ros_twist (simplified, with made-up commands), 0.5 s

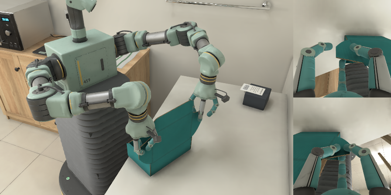R 583 -116 185, 0 10 -99, -57 -82 -9, 11, tips 0 -14 146, 11 7 147, -12 7 147. L 602 181 184, -1 -11 -99, 50 -86 9, 50, tips 0 30 147, 30 -18 146, -29 -17 147. Base. Camera 1089 -543 848, -62 55 -56, 68 74 -3

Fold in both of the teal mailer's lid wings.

right_twist: {linear: {x: -0.002, y: 0.000, z: -0.001}, angular: {x: 0.00, y: 0.00, z: 0.00}}
right_gripper: {position: 0.000}
right_thumb: {thumb_x: 0.000, thumb_y: 0.018, thumb_z: -0.007}
right_index: {index_x: -0.023, index_y: -0.013, index_z: -0.013}
right_middle: {middle_x: 0.022, middle_y: -0.012, middle_z: -0.013}
left_twist: {linear: {x: -0.004, y: -0.001, z: -0.001}, angular: {x: 0.00, y: 0.00, z: 0.00}}
left_gripper: {position: 0.032}
left_thumb: {thumb_x: 0.000, thumb_y: -0.019, thumb_z: 0.000}
left_index: {index_x: -0.011, index_y: 0.005, index_z: 0.000}
left_middle: {middle_x: 0.011, middle_y: 0.006, middle_z: 0.000}
cmd_vel: {linear: {x: 0.000, y: 0.000}, angular: {z: 0.000}}
